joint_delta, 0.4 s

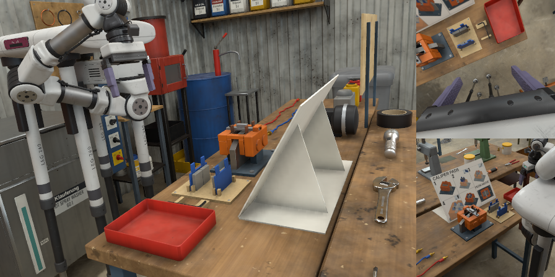R joints 113 107 -45 119 -58 108 29, 472 -239 295, 20 -8 -98, -18 -98 4, 110. Torso joints 579. Base. Camera 1096 -931 400, -49 83 -28, 87 48 -11

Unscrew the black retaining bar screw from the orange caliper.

R500499499499499500499500 B491532499
